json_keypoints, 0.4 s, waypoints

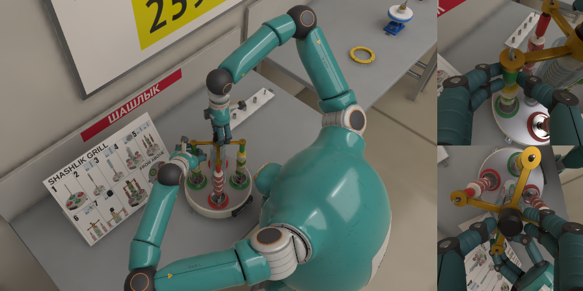R 364 -48 342, 1 0 -100, -80 60 -1, 34, tips 0 -26 145, 12 25 146, -12 26 147. L 432 2 269, 22 -79 -57, -96 -27 0, 11, tips 0 15 145, 12 -14 146, -12 -14 146. Base. Camera -37 625 1334, 31 -51 -80, -86 -51 0
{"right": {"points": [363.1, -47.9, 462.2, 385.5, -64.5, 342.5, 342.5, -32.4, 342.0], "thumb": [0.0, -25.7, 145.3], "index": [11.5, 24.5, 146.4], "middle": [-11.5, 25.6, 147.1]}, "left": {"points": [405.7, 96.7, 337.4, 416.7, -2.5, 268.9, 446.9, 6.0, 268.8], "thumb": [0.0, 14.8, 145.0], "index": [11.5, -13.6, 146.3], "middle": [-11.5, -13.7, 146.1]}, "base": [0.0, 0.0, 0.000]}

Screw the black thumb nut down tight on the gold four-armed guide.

{"right": {"points": [363.9, -47.1, 462.2, 391.5, -41.9, 342.3, 337.5, -52.9, 342.1], "thumb": [0.0, -25.8, 145.2], "index": [11.5, 24.6, 146.3], "middle": [-11.5, 26.1, 147.0]}, "left": {"points": [405.5, 97.2, 337.6, 422.0, -0.6, 269.2, 441.3, 4.8, 269.2], "thumb": [0.0, 4.6, 140.8], "index": [11.5, -6.3, 144.0], "middle": [-11.5, -7.7, 144.0]}, "base": [0.0, -0.1, 0.000]}
